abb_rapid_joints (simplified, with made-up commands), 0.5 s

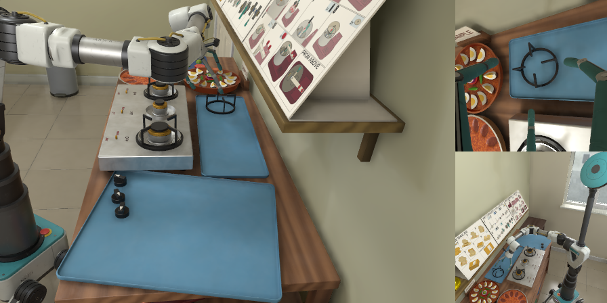R joints 86 71 -76 94 -114 74 28, 656 -448 124, 49 -17 -85, -87 2 -50, 138, tips 0 -75 200, 65 37 200, -65 38 200. Torso joints 305. Base. Camera -569 -1094 665, 78 35 -53, 45 -89 8
MoveAbsJ [86.0,71.3,-75.5,94.5,-113.7,73.7,28.1], v10, fine, tool0;
g_MoveTo 137.5;
Set_thumb [0.0,-75.2,199.9];
Set_index [65.1,37.3,199.7];
Set_middle [-65.1,37.9,199.8];
Set_torso [304.9];
Set_base [0.0,0.0,0.0];

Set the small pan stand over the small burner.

MoveAbsJ [84.4,70.6,-76.1,93.1,-115.2,71.2,28.8], v40, fine, tool0;
g_MoveTo 137.8;
Set_thumb [0.0,-75.0,199.7];
Set_index [65.4,37.4,199.7];
Set_middle [-65.4,38.0,199.4];
